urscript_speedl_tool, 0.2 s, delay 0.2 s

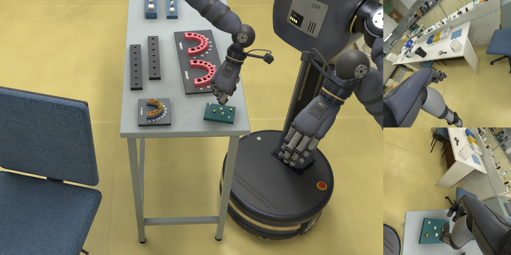R 153 1072 1073, 5 99 14, -53 14 -83, 7, tips 18 31 105, 18 62 106, 6 44 73, -10 40 65, -21 39 59. L 287 844 700, 0 100 0, 73 0 69, 96, tips 15 12 123, 21 -106 124, 4 -106 125, -13 -107 122, -28 -104 102. Base. Camera 1178, 2 75 66, 100 -3 0

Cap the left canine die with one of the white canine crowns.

speedl(in_tool([0.008, -0.003, 0.098, -0.19, 0.08, 0.57]), a=5) # right
rq_move(235) # right
set_thumb([-0.003, -0.025, 0.013]) # right
set_index([-0.004, 0.034, 0.015]) # right
set_middle([0.000, 0.000, 0.012]) # right
set_ring([-0.002, -0.003, 0.013]) # right
set_little([0.000, 0.000, 0.010]) # right
speedl(in_tool([0.000, 0.000, 0.000, 0.00, 0.00, 0.00]), a=5) # left
rq_move(0) # left
set_thumb([0.000, 0.000, 0.000]) # left
set_index([0.000, 0.000, 0.000]) # left
set_middle([0.000, 0.000, 0.000]) # left
set_ring([0.000, 0.000, 0.000]) # left
set_little([0.000, 0.000, 0.000]) # left
set_base([0.000, 0.000, 0.00])
